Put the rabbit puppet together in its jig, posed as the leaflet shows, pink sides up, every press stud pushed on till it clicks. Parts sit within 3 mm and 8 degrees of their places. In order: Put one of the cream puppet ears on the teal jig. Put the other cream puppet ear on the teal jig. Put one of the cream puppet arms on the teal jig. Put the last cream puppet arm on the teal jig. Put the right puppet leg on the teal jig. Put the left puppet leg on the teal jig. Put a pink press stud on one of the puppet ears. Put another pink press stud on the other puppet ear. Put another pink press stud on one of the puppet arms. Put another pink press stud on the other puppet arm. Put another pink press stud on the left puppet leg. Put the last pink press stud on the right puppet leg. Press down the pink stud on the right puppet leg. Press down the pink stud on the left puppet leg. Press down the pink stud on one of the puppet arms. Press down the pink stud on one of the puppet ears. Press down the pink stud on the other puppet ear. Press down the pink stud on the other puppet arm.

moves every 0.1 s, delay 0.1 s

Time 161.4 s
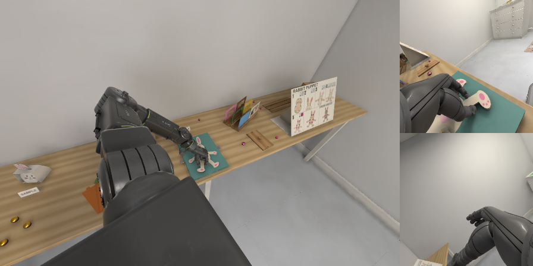C546 R640531240527521594596495474081t513490603i518589604m503590605r489590602l476588586e594564142 L503661346503596471400501493007t514474604i514447605m505462553r491464547l482465543e434564340 E556546

Lt499500500i500501500
Lt500501500i500499500
Lt501502500i501499500
L499500500t501502500i501498500
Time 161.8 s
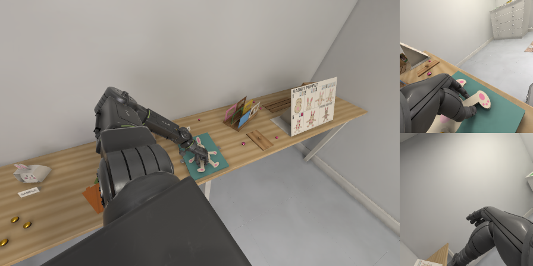C546 R640531240527521594596495474081t513490603i518589604m503590605r489590602l476588586e594564142 L503661346503596471400501493009t514475605i513445606m505462553r491464547l482465543e434564340 E556546

Lt500503500i500498500
Lt500504500i500497500
Lt500505500i500498500
Li500499500
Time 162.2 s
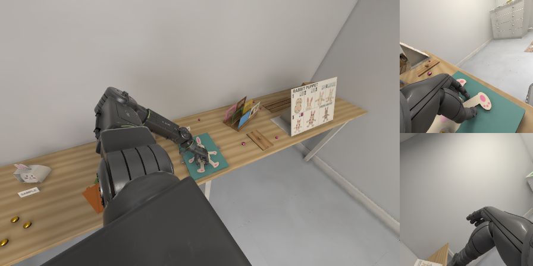C546 R640531240527521594596495474081t513490603i518589604m503590605r489590602l476588586e594564142 L503661346503596471400501493013t515478604i514443606m505462553r491464547l482465543e434564340 E556546

Lt500503500
L499493500500499500500i500501500
L498483500499496500500t499501500
L493472502498492500500t499500500m500501503r500501502l500501502
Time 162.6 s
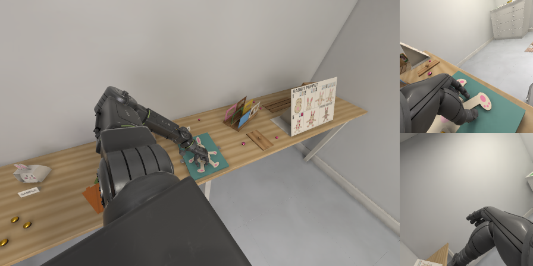C546 R640531240527521594596495474081t513490603i518589604m503590605r489590602l476588586e594564142 L503660346503596471400501493016t515481604i514443606m505462553r491464547l482465543e434564340 E556546

L484466506497486500500i499499500m500501506r500502503l500501503
L475463512497480500500t499499500m500502506r500502505l500502505
L463460520497473499500t499499500m500501506r500500504l500500503
L452457526496468499500m500500502r500500502l500500502
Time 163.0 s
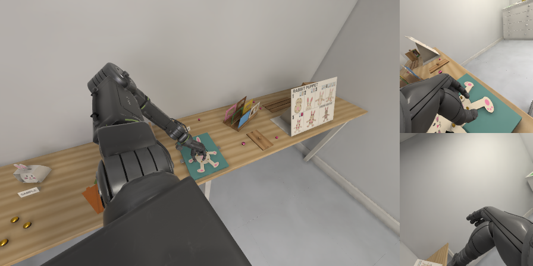C546 R640531240527521594596495474081t513490603i518589604m503590605r489590602l476588586e594564142 L498650349508595468403500478015t514480604i513442606m505464559r491466551l481467547e437548343 E556546

L445456530495465498500m500500502r500500502l501500501
L442456531494465497500m500500502l501500501e483453474
L442456531495465496500m500500502r500500502l500500501e485458473
L442456531495465496500l500500501e488461473
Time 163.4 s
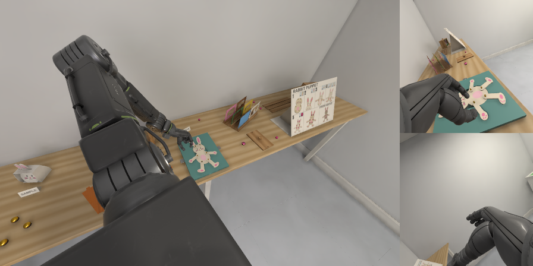C546 R640531240527521594596495474081t513490603i518589604m503590605r489590602l476588586e595564142 L482636358521593469418500443015t513480604i513442606m505464562r491466554l482466548e433531336 E556546

L442456530496466496500r500500501
L444457529496467496500
L450462525497470496500r500501501l501500501
L458467521498475496500
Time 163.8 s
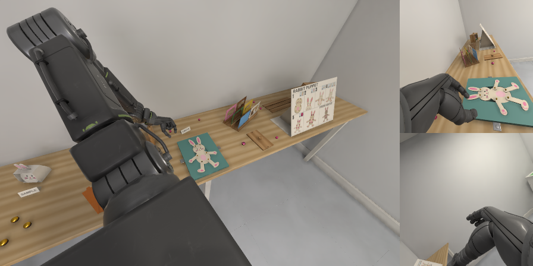C546 R641531240527521594596495474081t513490603i518589604m503590605r489590602l476588586e595564143 L464622368536590476445500417015t513480604i513442606m505464562r491466555l482467549e430519328 E556546

L470477515499482497500
L480485510499489498500l500501500
L489492505500494499500
hold
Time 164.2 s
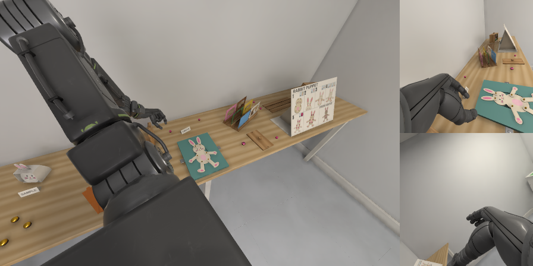C546 R641531240527521594596495474081t513490603i518589604m503590605r489590602l476588586e595564143 L454614374544588482462500407015t513480604i513442606m505464562r492467555l482467550e430514324 E556546

L498498500500499500500
hold
hold
hold
B501500500
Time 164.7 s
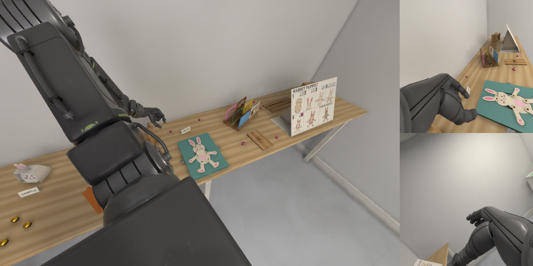C546 R641531240527521594596495474081t513490603i518589604m503590605r489590602l476588586e595564143 L454614374544588483464500407015t513480604i513442606m505464562r492467555l482468550e430513323 E556546

B505500499
L500500499 B511500498
B517501497
B523501496
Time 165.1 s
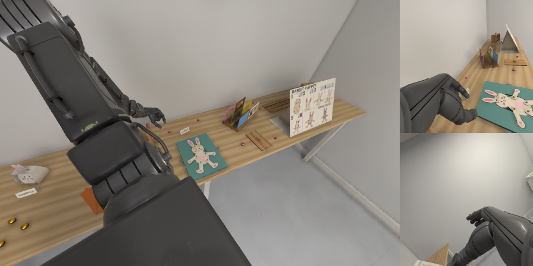C546 R641530240527521594596494473081t513490603i518589604m503590605r489590602l476588586e596564143 L454614374544588483464500407015t513480604i513442606m505464562r492467555l482468550e431513324 E556546

B529501495
B534501494
B539501493
B544501492
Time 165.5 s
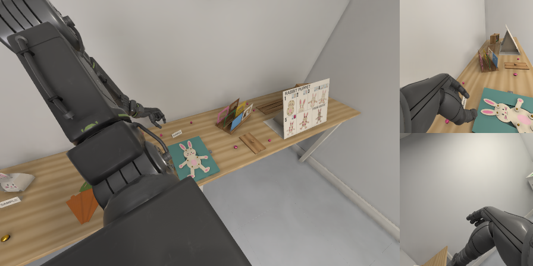C546 R641531240527521594596495474081t513490603i518589604m503590605r489590602l476588586e594564142 L454614374544588483464500407015t513480604i513442606m505464562r492467555l482468550e428513322 E556546

B549501492
B553501491
B556501490
B560501490
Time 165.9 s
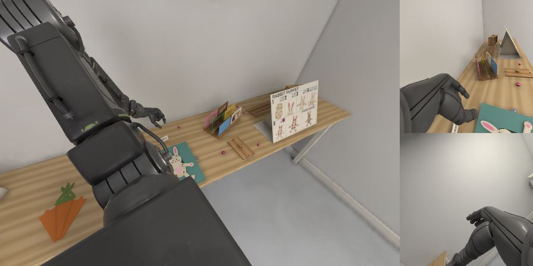C546 R641530240527521594596495474081t513490603i518589604m503590605r489590602l476588586e595564143 L454614374544588483464500407015t513480604i513442606m505464562r492467555l482468550e430513324 E556546

B563501490
B565502489
B566502488
B567501488
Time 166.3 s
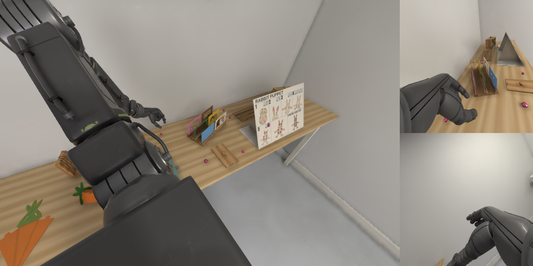C546 R641531240527521594596495474081t513490603i518589604m503590605r489590602l476588586e592564141 L454614374544588483464500407015t513480604i513442606m505464562r492467555l482468550e426513321 E556546

B568501488
B568501488
B568502488
B567502489
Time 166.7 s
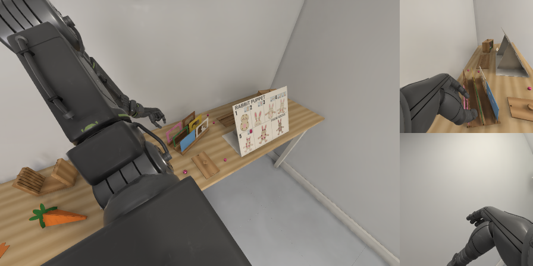C546 R641531240527521594596495474081t513490603i518589604m503590605r489590602l476588586e592564141 L454614374544588483464500407015t513480604i513442606m505464562r492467555l482468550e426513321 E556546

B566502489
B563501489
B560501489
B557501490
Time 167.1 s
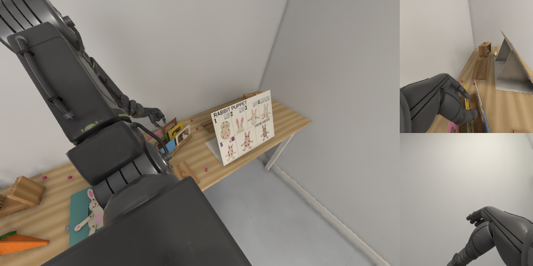C546 R640531240527521594596495474081t513490603i518589604m503590605r489590602l476588586e592564141 L454614374544588483464500407015t513480604i513442606m505464562r492467555l482468550e426513321 E556546

B554501491
B550501492
B546501492
B541501493
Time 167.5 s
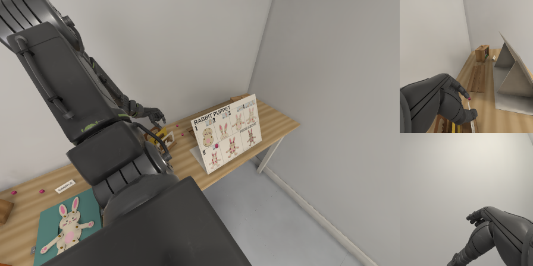C546 R640531240527521594596495474081t513490603i518589604m503590605r489590602l476588586e592564141 L453614374544588483464500407015t513480604i513442606m505464562r492467555l482468550e427513321 E556546

B535501494
B530501495
B524501495
B518501497
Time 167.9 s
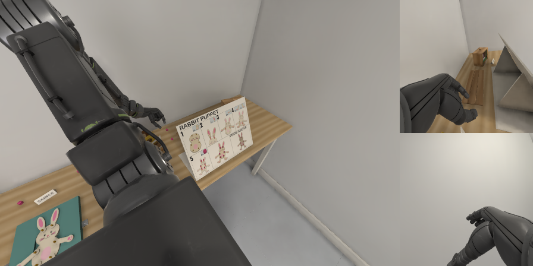C546 R640531240527521594596495474081t513490603i518589604m503590605r489590602l476588586e593564141 L453614374544588483464500407015t513480604i513442606m505464562r492467555l482468550e428513322 E556546

B512500498
B507500499
hold
hold
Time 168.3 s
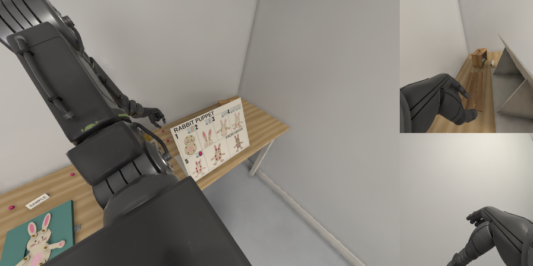C546 R640531240527521594596495474081t513490603i518589604m503590605r489590602l476588586e594564142 L453614374544588483464500407015t513480604i513442606m505464562r492467555l482468550e429513323 E556546

hold
hold
hold
hold
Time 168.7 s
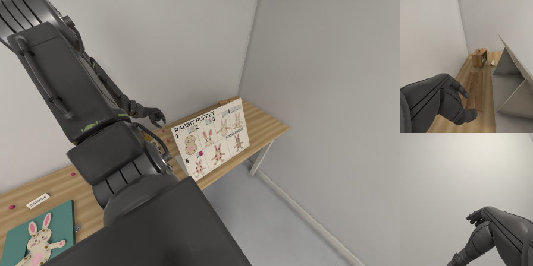C546 R641531240527521594596495474081t513490603i518589604m503590605r489590602l476588586e595564143 L454614374544588483464500407015t513480604i513442606m505464562r492467555l482468550e430513323 E556546

Le489503492
Le480507486
Le474511481
Le474513481
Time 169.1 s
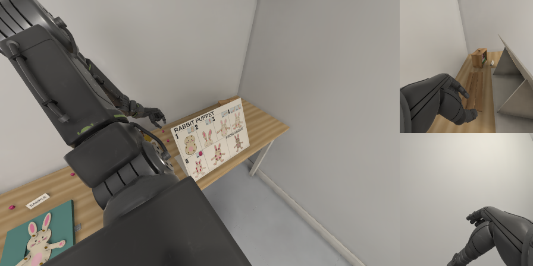C546 R641531240527521594596495474081t513490603i518589604m503590605r489590602l476588586e594564142 L454614374544588483464500407015t513480604i513442606m505464562r492467555l482468550e427514321 E556546

Le476514481
L499498500500499500500e479512483
L497491505500495501500e487504485
L493483511501489502500e495494487
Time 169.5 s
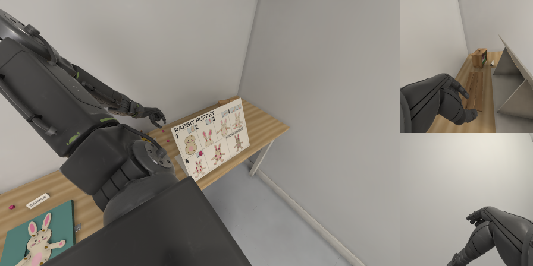C546 R641531240527521594596495474081t513490603i518589604m503590605r489590602l476588586e595564143 L454614374544588483464500407015t513480604i513442606m505464562r492467555l482468550e419518315 E556546

L487481523501480503500e500490491
L482484535501471504500
L476489548501465505500
L472495557500462506500
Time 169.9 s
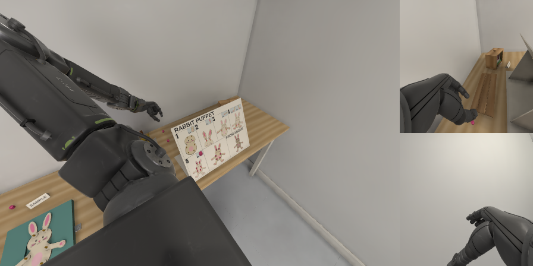C546 R641531240527521594596495474081t513490603i518589604m503590605r489590602l476588586e595564143 L450608383544590494486500401015t513480604i513442606m505464562r492467555l482468550e418516313 E556546

L470504560500460506500
L472514557499459506500
L477528547499458506500e505534529
L483541535498458506500
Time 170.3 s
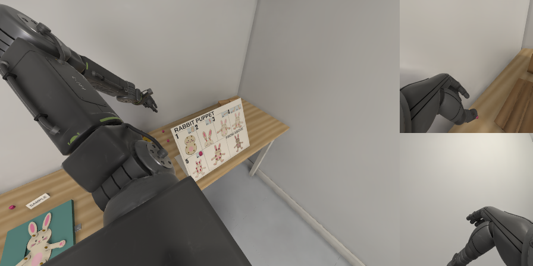C546 R641531240527521594596495474081t513490603i518589604m503590605r489590602l476588586e595564142 L440610402537592510530499404015t513480604i513442606m505464562r492467555l482468550e422519319 E556546

L489555522498458506500
L495565512497459506500
L499572505496460506500
L502575501496461505500
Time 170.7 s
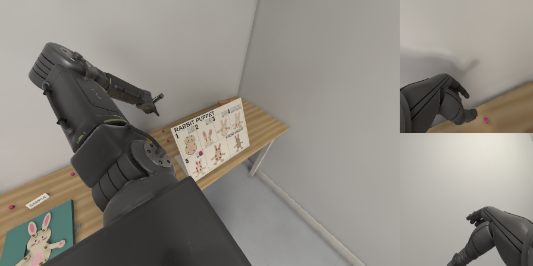C546 R641530240527521594596495474081t513490603i518589604m503590605r489590602l476588586e595564143 L436628410524595521569499428015t513480604i513442606m505464562r492467555l482468550e423534329 E556546

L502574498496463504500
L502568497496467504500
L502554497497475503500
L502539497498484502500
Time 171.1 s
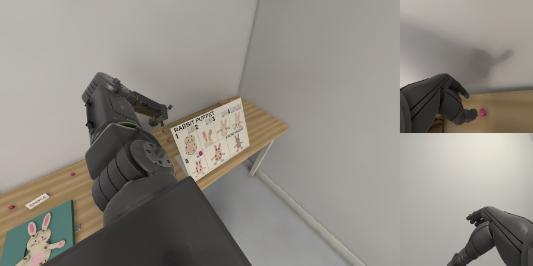C546 R641530240527521594596495474081t513490603i518589604m503590605r489590602l476588586e595564142 L436651410511597523592499460015t513480604i513442606m505464562r492467555l482468550e432553339 E556546

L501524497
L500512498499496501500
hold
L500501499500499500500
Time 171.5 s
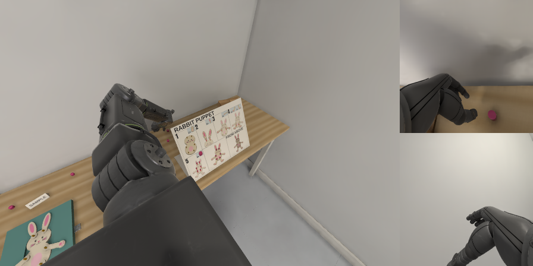C546 R640530240527521594596495474081t513490603i518589604m503590605r489590602l476588586e595564142 L436659410507597523595500470015t513480604i513442606m505464562r492467555l482468550e438563342 E556546

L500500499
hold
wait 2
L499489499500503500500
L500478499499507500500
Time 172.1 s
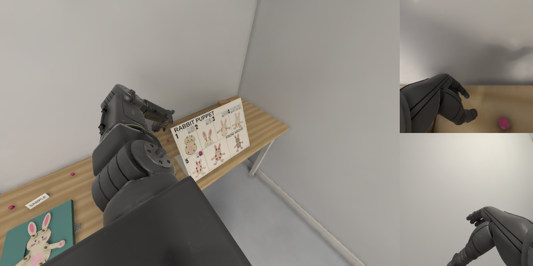C546 R640530240527521594596495474081t513490603i518589604m503590605r489590602l476588586e595564142 L436659410507597523596500470015t513480604i513442606m505464562r492467555l482468550e438564342 E556546

L501465500498516501500
L504457501497524501500
L513455504497531502500
L523461508497534502500
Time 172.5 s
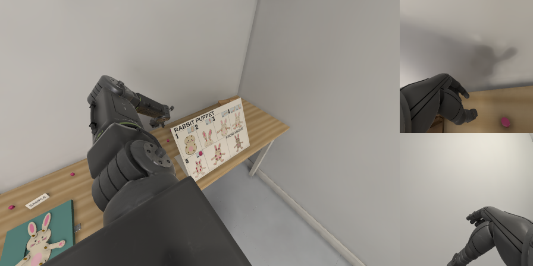C546 R640530240527521594596495474081t513490603i518589604m503590605r489590602l476588586e595564142 L437649410510598519589500454015t513480604i513442606m505464562r492467555l482468550e434556340 E556546

L528486510497535502500
L528512510497535503500
L520534508498534503500
L512542505498532503500
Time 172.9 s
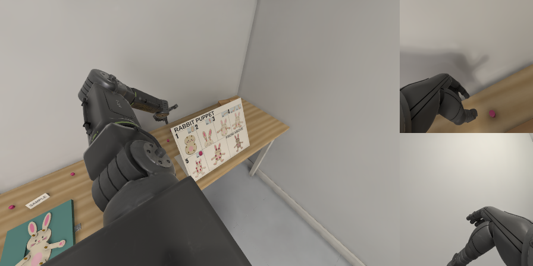C546 R641530240527521594596495474081t513490603i518589604m503590605r489590602l476588586e595564143 L446645414513599511564500423015t513480604i513442606m505464562r492467555l482468550e431551339 E556546

L505538501499524502500
L502529499499515501500
L500518498
L500509499
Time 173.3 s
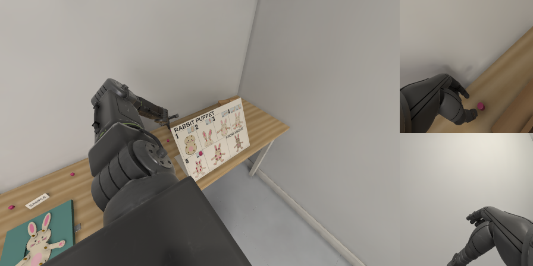C546 R640530240527521594596495474081t513490603i518589604m503590605r489590602l476588586e595564142 L448657414513599506543500410015t513480604i513442606m505464562r492467555l482468550e435558341 E556546

hold
L499501499
hold
hold
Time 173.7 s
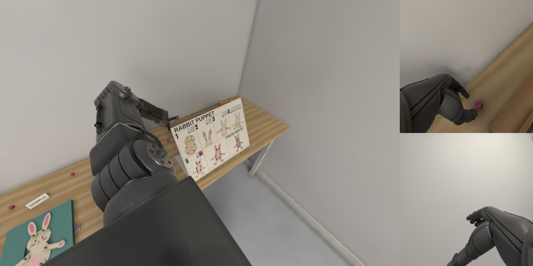C546 R640530240527521594596495474081t513490603i518589604m503590605r489590602l476588586e595564142 L448658414513599506542500409015t513480604i513442606m505464562r492467555l482468550e436560341 E556546

hold
L502506500
L505512502
L506516502
L506515502
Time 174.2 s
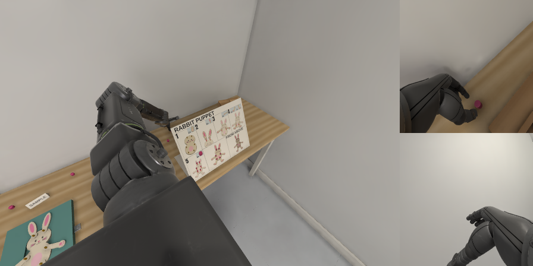C546 R640530240527521594596495474081t513490603i518589604m503590605r489590602l476588586e595564143 L448660414513599506542500409015t513480604i513442606m505464562r492467555l482468550e437562342 E556546

L504510501
hold
hold
Lt500498500i500503500
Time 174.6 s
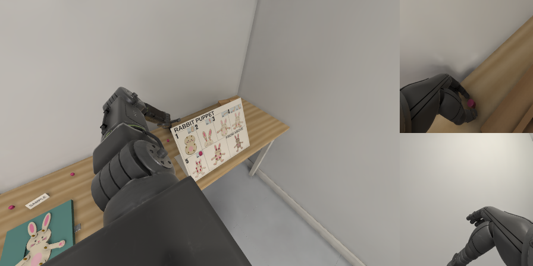C546 R640530240527521594596495474081t513490603i518589604m503590605r489590602l476588586e595564142 L450664415513599506542500409015t513480604i513442606m505464562r492467555l482468550e439566342 E556546

Lt500496500i500505500
Li500506500
Lt499496500i500506500
Lt499496500i500506500
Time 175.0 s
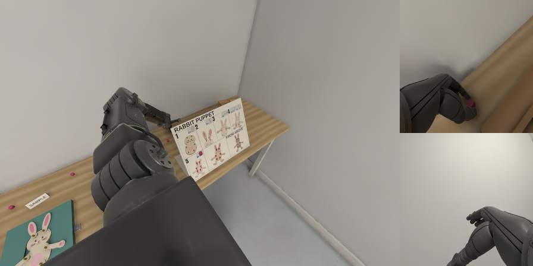C546 R640530240527521594596495474081t513490603i518589604m503590605r489590602l476588586e595564142 L450664415513599506542500409010t513477604i513446606m505464562r492467555l482468550e439566342 E556546

Li501506500
Lt500499500
Lt501496499i501506498
Lt501490497i501510496m500500498r500500498l500499498
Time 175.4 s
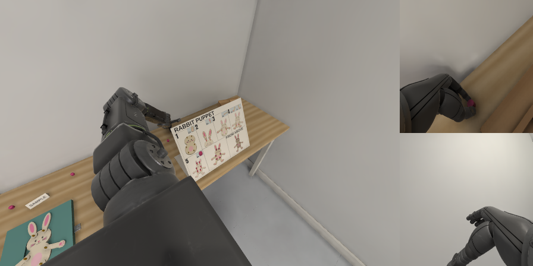C546 R640530240527521594596495474081t513490603i518589604m503590605r489590602l476588586e595564142 L450664415513599506542500409006t512475605i513450606m505464562r492467555l482468550e439566342 E556546

Lt502486496i502511495m500500497l501500498
Lr500500497l501499498
Lt501490498i501508498m500500497l501499498
Lt500494499i500505499m500500497r500500498l500500498
